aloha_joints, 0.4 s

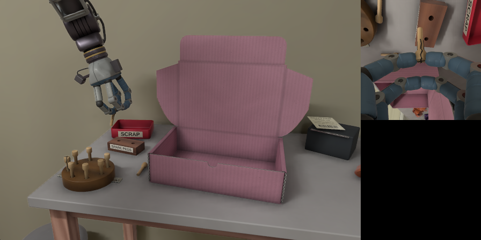R joints -5 25 103 -26 56 24, 849 -43 906, 0 -37 -93, 100 -5 2, 8, tips 18 -11 131, 18 13 131, -18 5 130, -18 -6 130. Torso joints 296. Camera 140 -336 1130, 93 17 -31, 18 -98 1
[-0.092, 0.442, 1.801, -0.457, 0.984, 0.420, 0.06, 0.018, -0.011, 0.131, 0.018, 0.013, 0.131, -0.018, 0.005, 0.130, -0.018, -0.006, 0.130, 0.296]

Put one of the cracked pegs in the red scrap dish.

[-0.002, 0.651, 1.440, -0.149, 1.053, 0.274, 0.00, 0.018, -0.007, 0.128, 0.018, 0.004, 0.126, -0.018, -0.003, 0.126, -0.018, 0.001, 0.127, 0.296]
